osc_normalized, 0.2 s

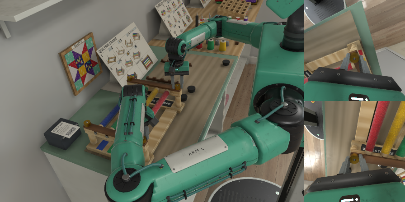R 482 -175 974, 0 0 -100, 96 28 0, 29. L 511 194 974, 0 0 -100, 60 80 0, 29. Base. Camera 159 780 1677, 35 -71 -61, -92 -37 -10

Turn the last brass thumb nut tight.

[-0.001, 0.002, 0.000, 0.005, -0.001, -0.359, 0.97, 0.000, 0.000, 0.000, 0.000, 0.000, -0.353, 1.00, 0.000, 0.000, 0.000]
